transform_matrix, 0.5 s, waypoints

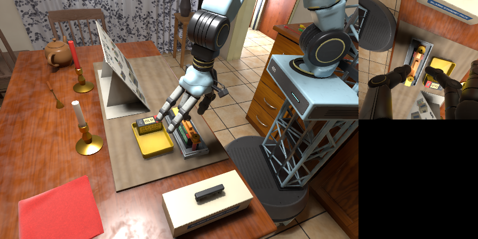R 558 206 177, 1 0 -100, 83 55 1, 34, tips 0 -30 176, 30 124 157, 0 27 178, -30 125 157. Camera 681 741 648, -10 -72 -68, -100 7 7
matrix: -0.552 0.834 0.010 0.558 0.834 0.552 -0.002 0.206 -0.007 0.007 -1.000 0.177; gripper: 0.034; thumb: 0.000 -0.030 0.176; index: 0.030 0.124 0.157; middle: 0.000 0.027 0.178; ring: -0.030 0.125 0.157

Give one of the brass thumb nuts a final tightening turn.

matrix: -0.871 0.492 0.006 0.548 0.492 0.871 0.000 0.242 -0.005 0.003 -1.000 0.142; index: 0.030 0.125 0.157
